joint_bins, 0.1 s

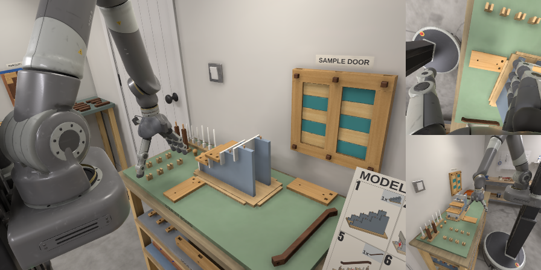R joints -32 26 14 129 -23 29 32, 357 289 185, 2 1 -100, 94 34 2, 152, tips 0 -96 174, 30 94 176, 0 93 177, -30 93 177. Torso joints 881. Base. Camera 93 -557 647, 43 81 -41, 86 -50 -11

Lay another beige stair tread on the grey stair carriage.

121 132 122 134 129 116 143 255 128 128 128 128 128 128 128 128 128 128 128 128 128 128 128 128
